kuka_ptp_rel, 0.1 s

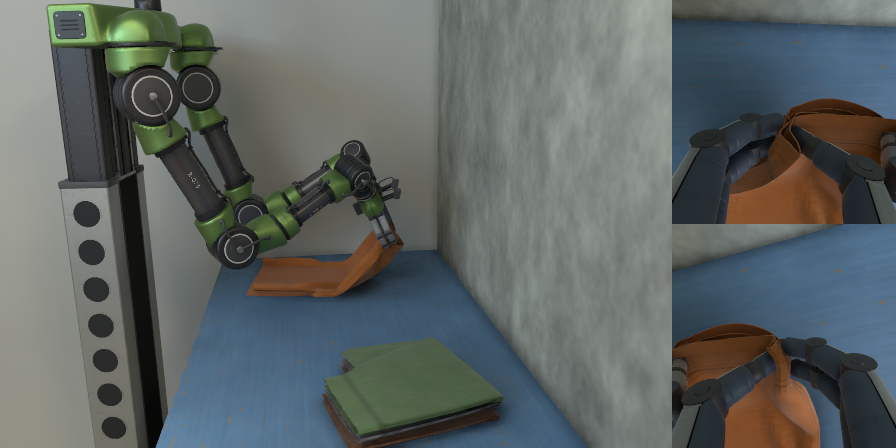R joints -29 19 100 27 -77 116, 590 97 945, 40 6 -91, -1 -100 -7, 2, tips 0 -11 142, 12 6 142, -12 10 144. L joints 10 12 110 49 -101 90, 591 210 944, 40 -7 -91, -2 -100 7, 1, tips 0 10 142, 12 -8 144, -12 -8 144. Torso joints 613. Base. Camera 528 -1546 1408, -5 97 -24, 100 4 -3

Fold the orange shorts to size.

R: PTP_REL {A1 -0.08, A2 -0.13, A3 0.31, A4 -0.09, A5 -0.08, A6 0.10}
R: GRIP(0.0)
L: PTP_REL {A1 0.03, A2 -0.14, A3 0.32, A4 0.04, A5 -0.08, A6 0.06}
L: GRIP(0.3)
SET_base({forward -3.2, left 0.0, turn_left 0.00})
